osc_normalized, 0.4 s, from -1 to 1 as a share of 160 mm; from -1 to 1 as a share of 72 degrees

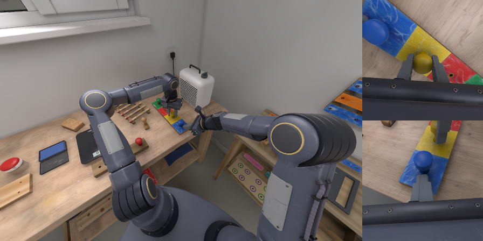R 460 182 33, 6 77 -64, 100 -8 1, 0. L 509 289 45, 0 0 -100, -6 100 0, 32. Base. Camera 45 32 574, 62 26 -74, 39 -92 0

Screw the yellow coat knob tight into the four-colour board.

[0.000, 0.000, 0.000, 0.000, 0.000, 0.000, 1.00, 0.000, 0.000, -0.007, 0.002, 0.002, -0.664, 0.60, 0.000, 0.000, 0.000]
